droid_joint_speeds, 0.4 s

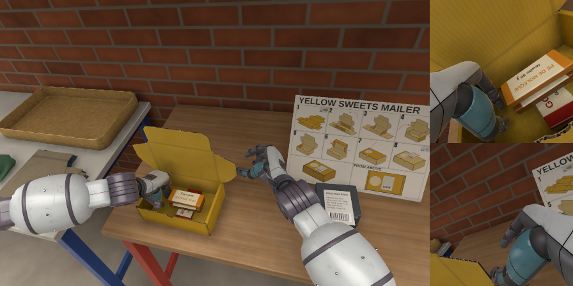R joints 63 36 -47 100 38 -32 79, 827 -15 163, 22 83 -52, 98 -18 12, 26, tips 21 26 153, 22 91 155, 8 54 93. L joints 82 57 -80 110 31 -64 65, 715 258 23, 2 7 -100, -100 -2 -2, 4, tips 21 -42 152, 23 -78 154, 9 -56 90. Torso joints 473. Base. Camera 265 -197 835, 65 31 -69, 32 -94 -12

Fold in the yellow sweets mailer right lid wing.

[-0.09, 0.01, 0.01, 0.17, -0.03, -0.09, 0.04, 0.76, 0.000, 0.000, 0.000, 0.000, 0.000, 0.000, 0.000, 0.000, 0.000, 0.00, 0.00, 0.00, 0.00, 0.00, 0.00, 0.00, 0.87, -0.001, 0.013, 0.003, -0.001, -0.004, 0.002, 0.000, 0.005, 0.006, 0.000, 0.000, 0.000, 0.000]
